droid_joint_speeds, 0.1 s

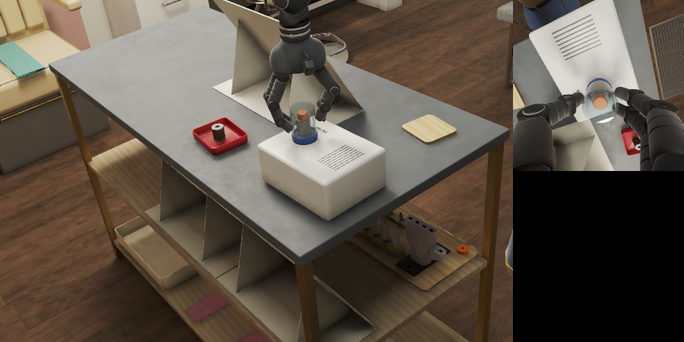R joints 121 9 -106 107 -70 26 131, 640 133 153, 0 1 -100, 54 84 1, 50, tips 0 -36 176, 15 37 178, -15 36 178. Torso joints 589. Base. Camera -237 979 844, 65 -52 -55, -69 -72 -14

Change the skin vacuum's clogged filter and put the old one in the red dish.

[0.31, 0.00, 0.03, -0.11, -0.04, 0.35, -0.08, 0.45, 0.000, -0.075, 0.000, 0.000, 0.069, 0.000, 0.000, 0.082, 0.000, -0.007, 0.000, 0.000, 0.00]
